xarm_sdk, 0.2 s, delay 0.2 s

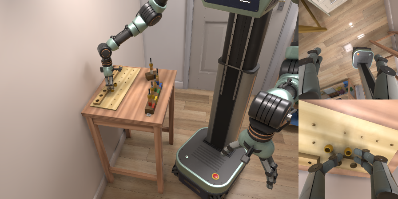R 381 -551 49, 3 3 -100, 72 70 4, 26, tips 0 -22 145, 12 21 146, -12 21 146. L 524 334 253, 0 0 -100, 0 -100 0, 126, tips 0 75 145, 12 -74 147, -12 -74 147. Base. Camera 972 410 850, -52 -56 -65, -69 72 -6
right.set_servo_cartesian([380.6, -550.7, 49.1, 177.8, 0.1, 134.1])
right.set_gripper_position(176)
right.move_thumb(0.0, -22.2, 145.1)
right.move_index(11.5, 21.1, 146.1)
right.move_middle(-11.5, 20.8, 146.4)
left.set_servo_cartesian([524.3, 334.3, 253.0, 180.0, 0.1, 0.0])
left.set_gripper_position(850)
left.move_thumb(0.0, 75.1, 145.4)
left.move_index(11.5, -74.1, 146.5)
left.move_middle(-11.5, -74.1, 146.5)
base.move(0.0, 0.0, 0.0)

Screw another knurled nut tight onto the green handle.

right.set_servo_cartesian([379.7, -550.6, 30.8, 177.8, 0.1, 134.1])
right.set_gripper_position(177)
right.move_thumb(0.0, -21.9, 145.1)
right.move_index(11.5, 21.2, 146.1)
right.move_middle(-11.5, 20.2, 146.3)
left.set_servo_cartesian([523.9, 334.2, 253.2, 179.9, 0.1, 0.0])
base.move(0.0, -0.1, 0.0)
